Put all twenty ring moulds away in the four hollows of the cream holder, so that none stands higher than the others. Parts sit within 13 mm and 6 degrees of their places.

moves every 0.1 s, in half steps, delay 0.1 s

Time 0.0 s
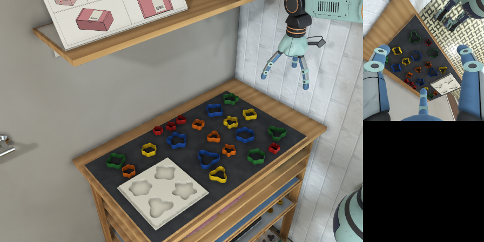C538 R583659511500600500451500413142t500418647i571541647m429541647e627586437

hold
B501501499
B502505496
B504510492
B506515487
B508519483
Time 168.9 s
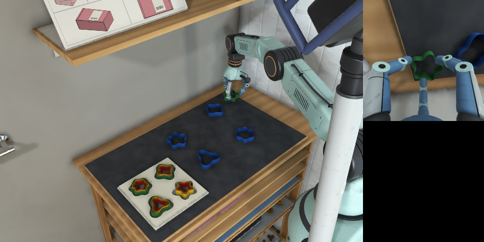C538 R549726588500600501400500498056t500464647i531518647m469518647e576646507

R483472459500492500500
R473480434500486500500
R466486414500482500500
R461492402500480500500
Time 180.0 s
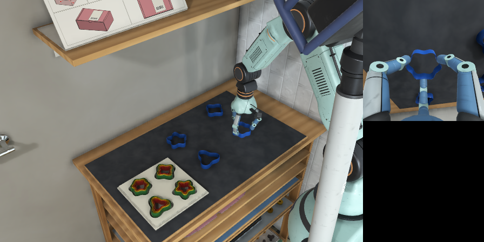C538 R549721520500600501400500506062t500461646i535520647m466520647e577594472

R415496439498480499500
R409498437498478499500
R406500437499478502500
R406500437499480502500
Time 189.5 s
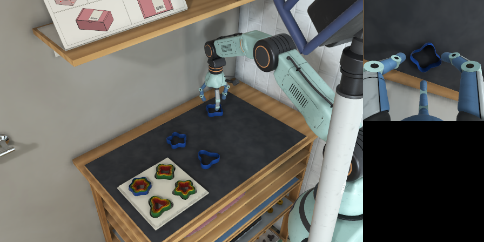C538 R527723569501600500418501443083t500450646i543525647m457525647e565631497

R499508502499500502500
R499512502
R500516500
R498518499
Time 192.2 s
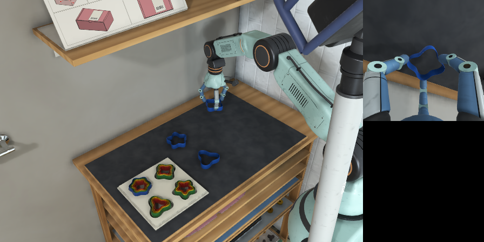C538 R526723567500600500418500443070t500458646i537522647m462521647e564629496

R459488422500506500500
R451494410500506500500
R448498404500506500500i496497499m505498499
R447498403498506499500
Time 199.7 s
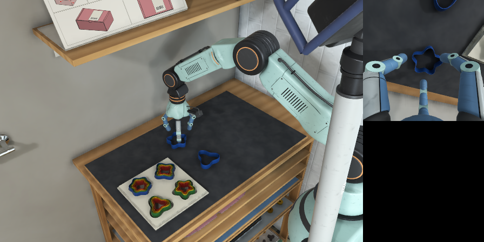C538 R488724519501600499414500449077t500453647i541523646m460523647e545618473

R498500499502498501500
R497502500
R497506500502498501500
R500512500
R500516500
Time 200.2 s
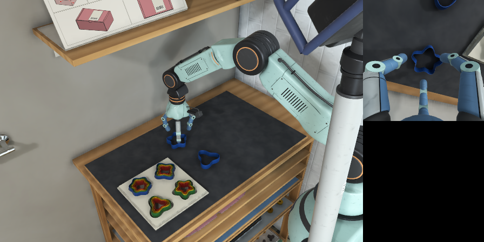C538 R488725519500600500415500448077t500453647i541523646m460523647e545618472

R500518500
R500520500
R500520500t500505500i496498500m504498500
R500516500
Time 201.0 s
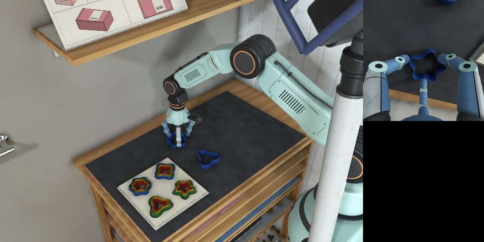C538 R488731519500600500415500448067t500459647i537521646m464521647e544621474

Rt500502500m504498499
Rt500504499i495497499m506497498
hold
hold
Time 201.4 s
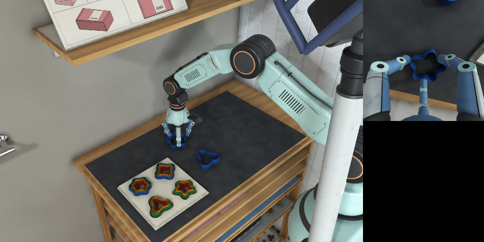C538 R488731519500600501415500448064t500461647i536521647m466520647e544621474

R500496500i495497499m505497499
R500490500
R500482500
R500474500
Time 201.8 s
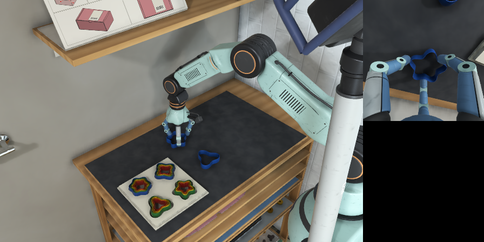C538 R488730519500600501415500448064t500461647i536521647m466520647e544620474

R500470497500498500500
R501470493
R503470479500496500500
R504472459498492499500
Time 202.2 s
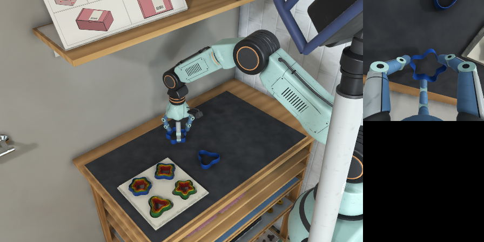C538 R488724518500600501415500447064t500461647i536521647m466520647e545617472

R506478436498486499500
R507488419500484500500
R511494409500482500500
R512496401498480499500
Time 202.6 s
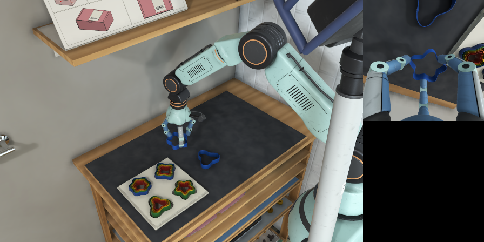C538 R489720503500600501421500438064t500461647i536521647m466520647e547608465

R512498399498478499500
R510500400498480499500
R510502400498480499500
R510504400497480500500
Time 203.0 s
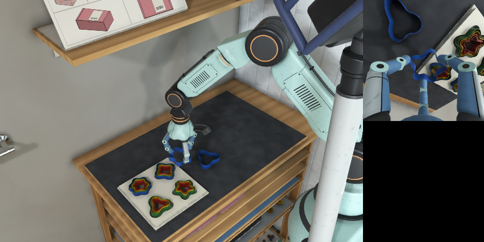C538 R491720481500600500432500427064t500461647i536521647m466520647e549600454

R511506406497480500500
R509510410498482499500
R508510427500486500500
R506510444500488500500
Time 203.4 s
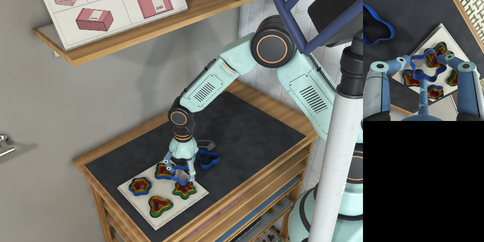C538 R493722461500600500443500418064t500461647i536521647m466520647e550596445

R504508469
R502506486497496500500
R500504494
hold
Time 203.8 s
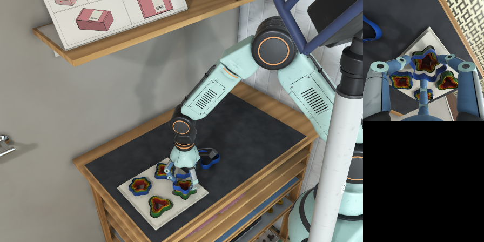C538 R494723455500600500447500415063t500461647i536521647m466520647e549595442

hold
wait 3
R499502502501500498500
R499504502
R499506502
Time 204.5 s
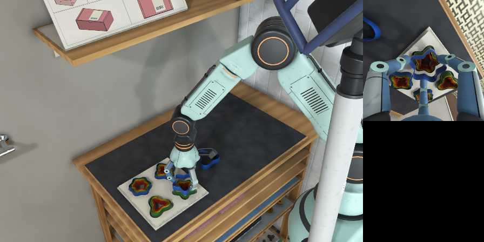C538 R494723455500600500447500415063t500461647i536521647m466520647e549596442

R500510500
R500514500
R500516500
R500514500
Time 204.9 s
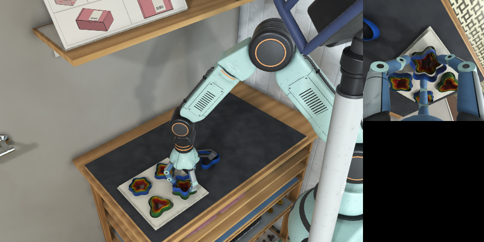C538 R494725455501600500447500415063t500461647i536521647m466520647e547597442

R500514500
R500514500
R500512500
R500508500
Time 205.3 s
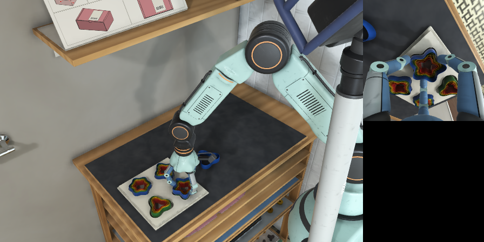C538 R494729455501600500447500415063t500461647i536521647m466520647e546599443

R500506500
hold
hold
hold
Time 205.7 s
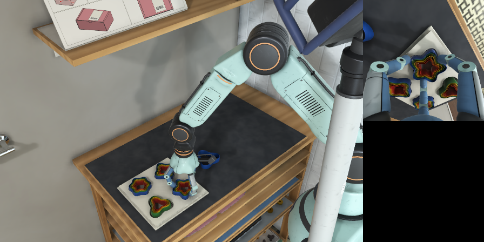C538 R494730455501600500447500415064t500460647i536521647m466520647e545599443

hold
Rt500502500i497498500m502499500
Rt500499500i499500500m501500500
Rt500498500i502501500m498501500
Rt500496500i504502500m496502500
Rt500496500i504502500
Rt500496500i502501500
Rt500498500
hold
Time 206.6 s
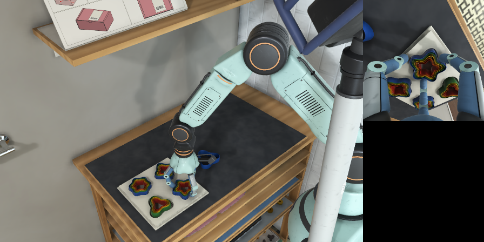C538 R494730455501600500447500415073t500455647i539523647m462522647e545599443

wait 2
R500496500
R500492500
R501486498
R501480498
R502478501
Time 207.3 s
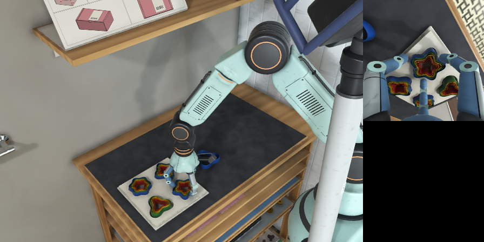C538 R494728455501600500447500415073t500455647i539523647m462522647e546598443

R502478507t500505500i496498500m504497500
R510478519500496500500
R519482536500494500500t500505500i496497500
R532488555500492500500t500502499m503499499
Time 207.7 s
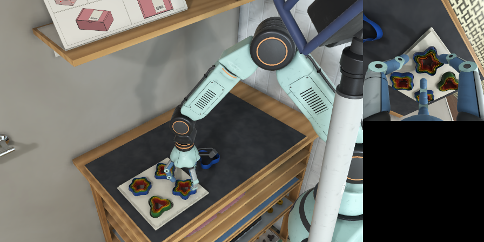C538 R495723457501600500448500415067t500459647i537521647m464520647e549596443

R540494570500490500500t500505499i494497499m506497499
R546500578500486500500t500501500i498499500m501500500
R549502580500486500500
R548504579501488498500
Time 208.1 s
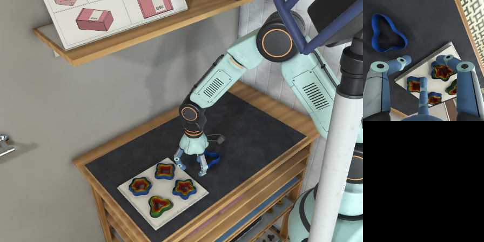C538 R503722471500600499455500411058t500463646i533519646m469518646e554594449

R545508576503488500500
R537510561502490501500
R527508545500492500500
R516506527
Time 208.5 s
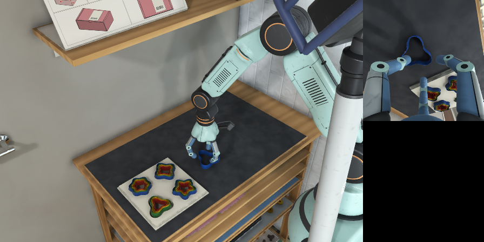C538 R513723487500600500463500407060t500462647i533519647m467519647e559594456

R507506514501498498500
hold
hold
hold
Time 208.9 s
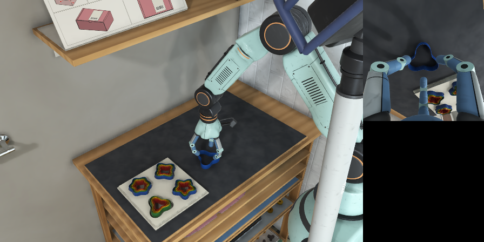C538 R515725491500600500465500406060t500462647i533519647m467519647e559595459

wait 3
R500502500
R500506500
R500510500
R500514500
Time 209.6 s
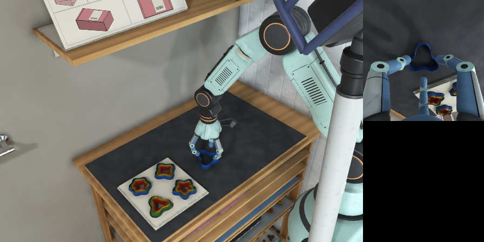C538 R515725490500600500465500406060t500462647i533519647m467519647e559595459

R502518501
R502520501
R500520500t500505500i495497500m504497500
R500516500
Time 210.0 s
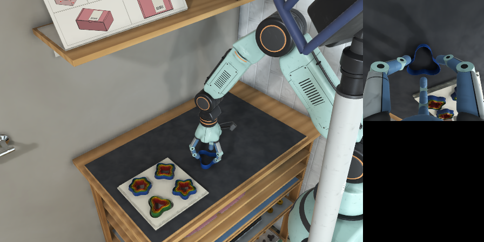C538 R515729491501600500465500406060t500462647i533519647m467519647e557597460

R500512500t500505500m504497500
R500508500t500505500i495497500m504498500
Rt500502500i498499500m501500500
Rt500503499i495497499m504498499
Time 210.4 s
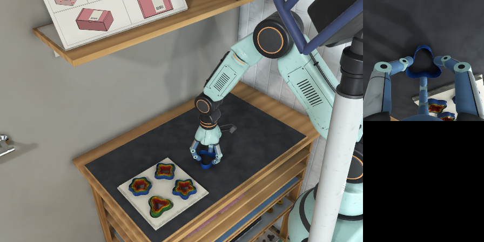C538 R515731491500600500465500406050t500467647i529517647m471517647e556599461

Rt500504498i495497498m505497498
hold
R500502500
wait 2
R500496500
R500490500
R500482500
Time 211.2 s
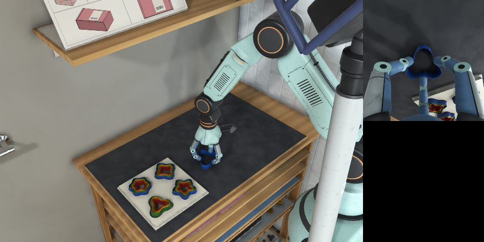C538 R515731491500600500465500406049t500468646i528516646m471516646e556599461

R500476500
R497472497
R495470493
R485470481
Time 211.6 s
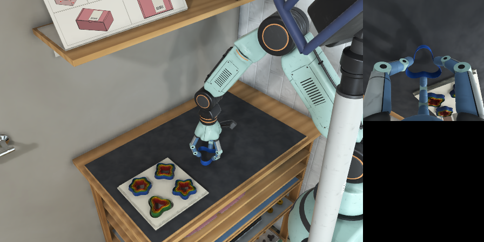C538 R515726490500600500465500406049t500468646i528516646m471516646e558596459

R472474465500498500500
R458482445
R446488429
R438494419499500502500
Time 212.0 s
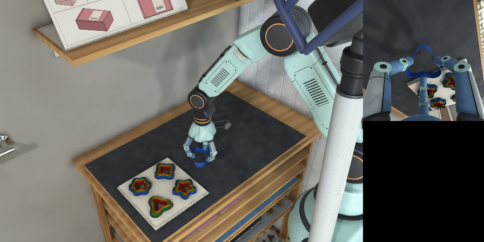C538 R508721481500600501466501406049t500468646i528516646m471516646e558593454

R435498414
R435498414
R435500414
R433502415
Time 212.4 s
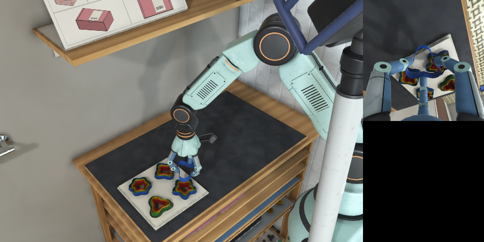C538 R493720463500600500466500406049t500468646i528516646m471516646e551595446

R433504415
R436508418
R441510422
R450510435
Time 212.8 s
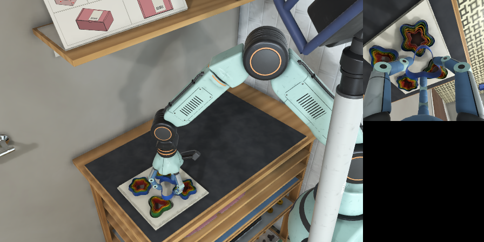C538 R479721445500600500466500406049t500468646i528516646m471516646e543599437

R463510451
R480508472
R491504486
hold
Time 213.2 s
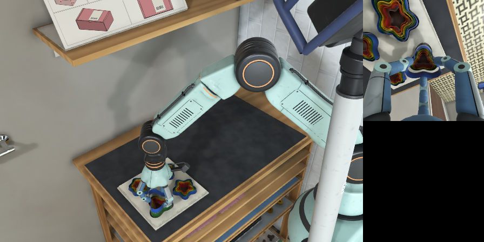C538 R472723436500600500466500406049t500468646i528516646m471516646e538604432

R500502500
hold
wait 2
R499500502
hold
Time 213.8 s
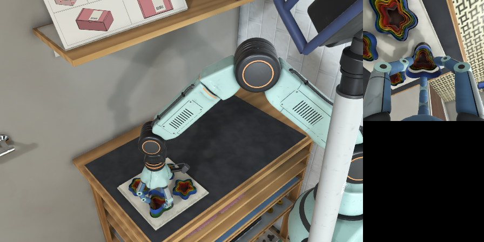C538 R472723435500600500466500406049t500468646i528516646m471516646e537604432

R499504502
R499508502
R499510502
R499512502
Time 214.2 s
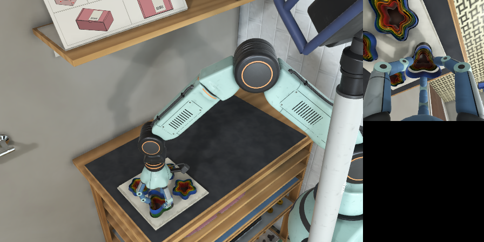C538 R472724436500600500466500406049t500468646i528516646m471516646e537605432

R500514500
R500516500
R500516500
R500514500
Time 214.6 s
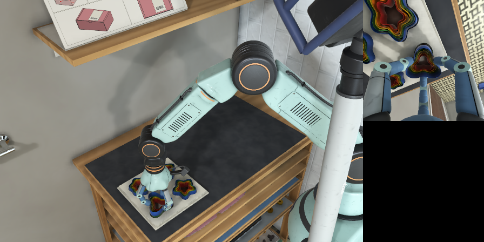C538 R472727436500600500466500406049t500468646i528516646m471516646e536606432

R500510500
R500508500
hold
R500502500
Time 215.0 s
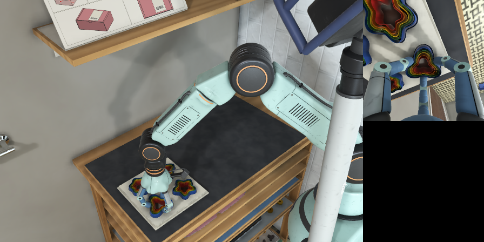C538 R472730436500600500466500406049t500468646i528516646m471516646e534608432

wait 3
Rt500501500i498498500m502499500
Rt500499500i499500500m501500500
Rt500498500i502501500m498501500
Rt500498500i502502500m498501500
Rt500498500i502501500
Ri502501500
hold
Rt500499500m499501500
hold
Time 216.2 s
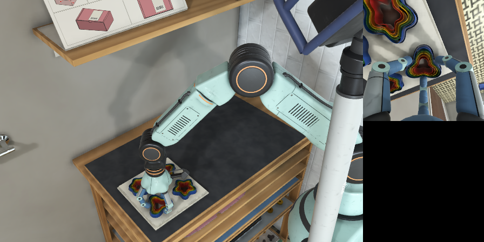C538 R472730436500600500466500406056t500464646i531518647m469518646e534608432

hold
R500492500
R500482500
R502468501
R503456503t500494500i506503500m495503500
R509446508t500482500i516509500m484509500
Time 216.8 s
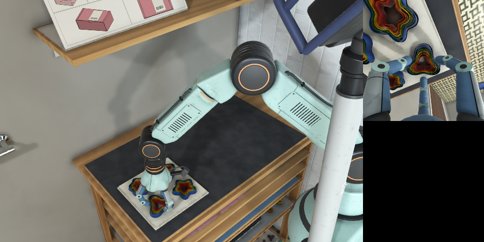C538 R472726436500600500466500406057t500464646i531518647m468518646e536606432

R517438514t500482500
R533432523i511507500
R548430534m495503500
R558432543500502497500
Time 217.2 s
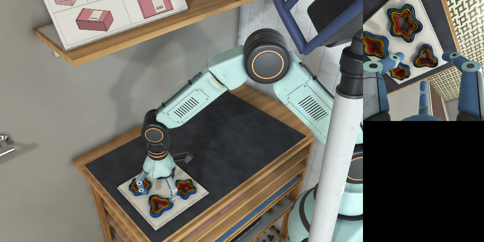C538 R476713439499600500466500406090t500446646i546526647m454526647e544597433

R564436548
R567446548
R567456548
R563470547501502498500
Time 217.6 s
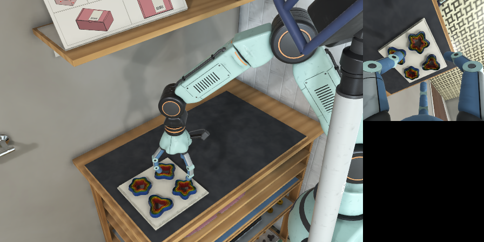C538 R490699449500600500465500406094t500445646i547528647m452527647e559587436

R560482544
R551492536
R536498526
R521500516
